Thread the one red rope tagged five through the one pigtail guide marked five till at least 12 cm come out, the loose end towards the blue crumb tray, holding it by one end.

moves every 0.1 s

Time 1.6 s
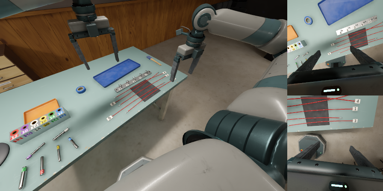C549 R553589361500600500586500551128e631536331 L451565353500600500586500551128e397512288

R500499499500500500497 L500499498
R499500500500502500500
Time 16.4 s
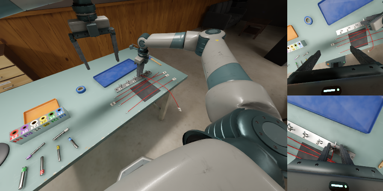C550 R490625412486599508548500587040e575546366 L452565352500600500586500551128e398511288

R489499505505508507500
R493499503503505505500
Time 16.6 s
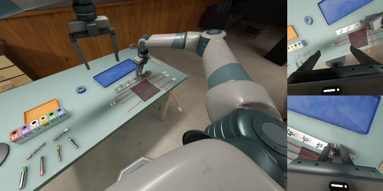C550 R488625413481597513554500584040e576546366 L452565352500600500586500551128e398511288

R496499501
hold
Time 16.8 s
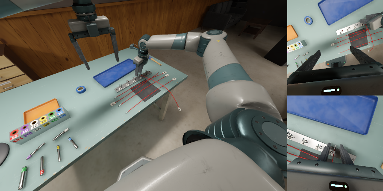C550 R487625414479597514556500583040e576547366 L452565352500600500586500551128e398511288

hold
hold
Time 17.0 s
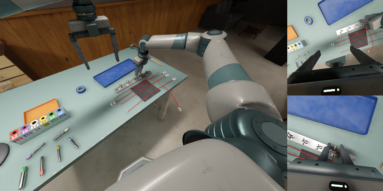C550 R487625414479597514556500583040e577547366 L452565352500600500586500551128e398511288

R499498499500500500460
hold
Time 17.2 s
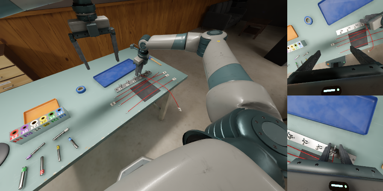C550 R487625414478597514556500583019e577547366 L452565352500600500586500551128e398511288

hold
hold
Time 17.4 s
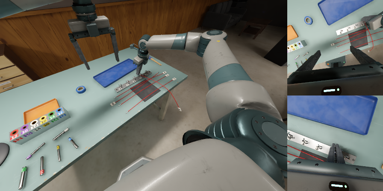C550 R486625414479597514556500583004e576547366 L452565352500600500586500551128e398511288

R498498500
R491496504
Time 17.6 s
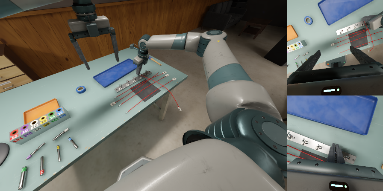C550 R486625414479597514556500583004e576547366 L452565352500600500586500551128e398511288

R482494510
R469494517501498500500
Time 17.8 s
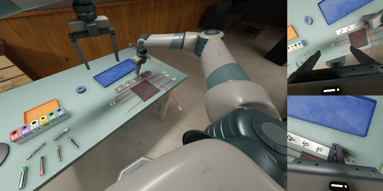C549 R483624416478597514556500583004e574547367 L451565352500600500586500551128e398511288

R459495522501497500500
R452497526501496500500e439505509
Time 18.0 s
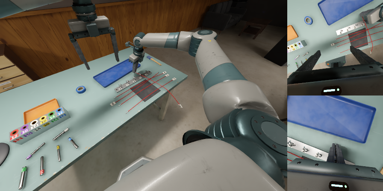C550 R477624420478597514554500584004e567547368 L451565352500600500586500551128e398511288

R450499527e435505506
R450502526501497500500
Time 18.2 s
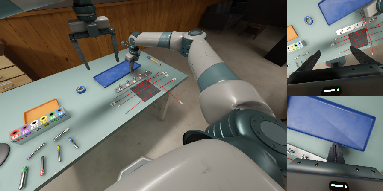C550 R469624424478597513553501585004e557548369 L452565352500600500586500551128e398511288

R455504524501497500500
R463505520
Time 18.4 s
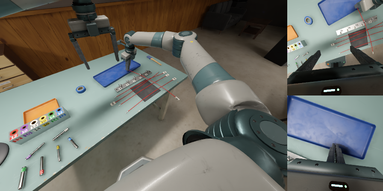C550 R463624427478597513551501586004e547549369 L452565352500600500586500551128e398511287

R472505515
R483504508
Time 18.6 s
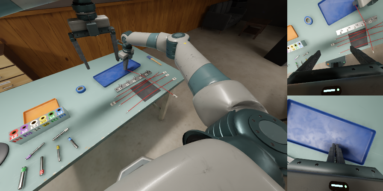C550 R457626430478597512550501586004e540550369 L452565352500600500586500551128e398511287

hold
hold
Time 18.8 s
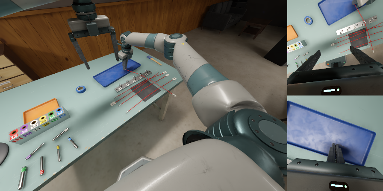C550 R456626431478597513551500586004e537551368 L452565352500600500586500551128e398511287

R499499499
hold
hold
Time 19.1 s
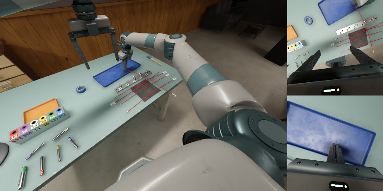C550 R456626431478597513551500586004e537551368 L452565352500600500586500551128e398511288

R500499498500500500526
hold
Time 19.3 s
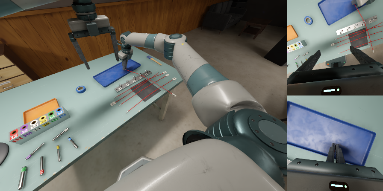C550 R456626431478597513551500586022e537551368 L452565352500600500586500551128e398511287

hold
R500498499
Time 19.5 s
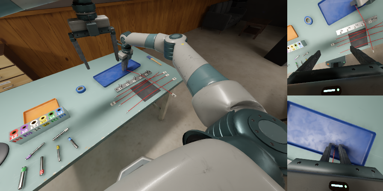C550 R456626431478597513551500586030e537551368 L452565352500600500586500551128e398511287

R500496498500500500505
R502488497
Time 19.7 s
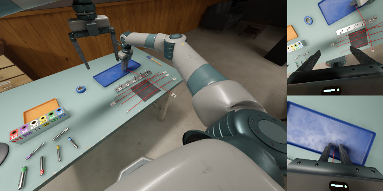C550 R456626431478597513551500586035e537551368 L452565352500600500586500551128e398511287

R505477496501500500510
R508462494
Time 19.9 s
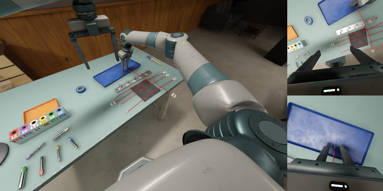C550 R456624431478597513550500586045e538550368 L452565352500600500586500551128e398511287

R511450492500500500511e512473500
R512443490e513470499
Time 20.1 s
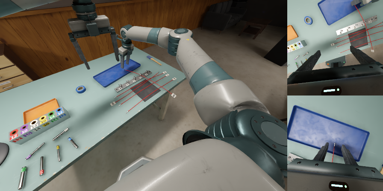C550 R458615430477596514551500586056e541546369 L452565352500600500586500551128e398511287

R512444491500500500504e511471499
R510453492e507477499
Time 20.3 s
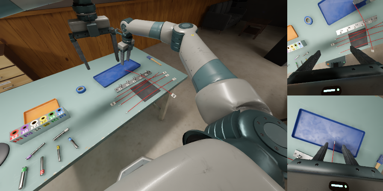C549 R460606429478596514551500586060e544541369 L452565352500600500586500551128e398511288

R507465493
R504479495
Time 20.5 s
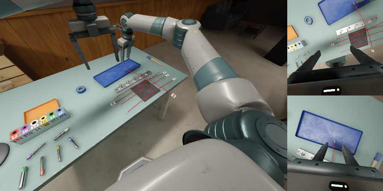C549 R461602428477596514551500586060e546538368 L452565352500600500586500551128e398511288

hold
hold
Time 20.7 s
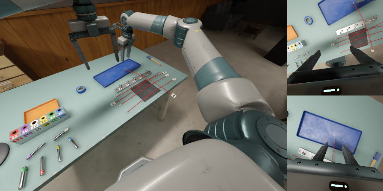C550 R462600427478596514551500586060e546537368 L452565352500600500586500551128e398511288

hold
R500498499
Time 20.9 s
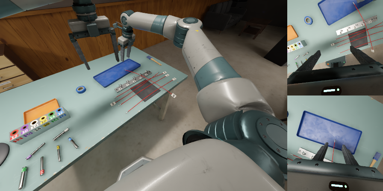C550 R462600427478597513551500586060e546536368 L452565352500600500586500551128e398511288

hold
hold
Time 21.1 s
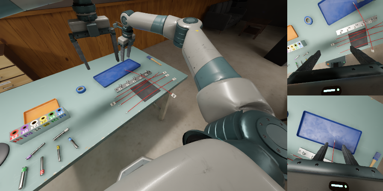C550 R462600427478597513551500586060e546536368 L452565352500600500586500551128e398511288

hold
hold
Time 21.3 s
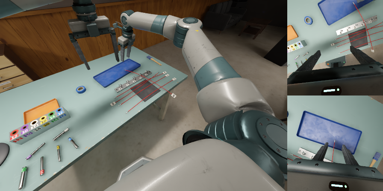C550 R462600428478597513551500586060e546536368 L452565352500600500586500551128e398511288

hold
hold
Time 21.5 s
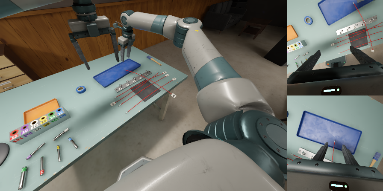C550 R462600428478597513551500586060e546536368 L452565352500600500586500551128e398511288

done
